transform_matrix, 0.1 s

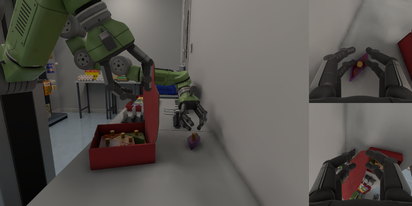R 540 -210 1029, 37 38 -85, -80 -33 -50, 24, tips 18 -20 146, 18 20 147, -18 20 147, -18 -20 146. L 692 72 848, 27 -71 -65, -94 -35 0, 24, tips 18 20 147, 18 -20 147, -18 -20 146, -18 20 147. Base. Camera 654 -579 1083, -19 96 -23, 98 20 1
right matrix: 0.468 -0.801 0.374 0.540 -0.866 -0.331 0.375 -0.210 -0.177 -0.500 -0.848 1.029; gripper: 0.024; thumb: 0.018 -0.020 0.146; index: 0.018 0.020 0.147; middle: -0.018 0.020 0.147; ring: -0.018 -0.020 0.146
left matrix: 0.224 -0.938 0.266 0.692 -0.612 -0.348 -0.711 0.072 0.759 -0.004 -0.651 0.848; gripper: 0.024; thumb: 0.018 0.020 0.147; index: 0.018 -0.020 0.147; middle: -0.018 -0.020 0.146; ring: -0.018 0.020 0.147
base: 0.000 0.000 0.000

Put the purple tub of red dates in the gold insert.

right matrix: 0.468 -0.801 0.374 0.540 -0.866 -0.331 0.375 -0.210 -0.177 -0.499 -0.848 1.029; index: 0.018 0.020 0.146; middle: -0.018 0.021 0.147
left matrix: 0.224 -0.938 0.266 0.693 -0.612 -0.348 -0.711 0.073 0.759 -0.004 -0.651 0.834; gripper: 0.023; middle: -0.018 -0.020 0.147
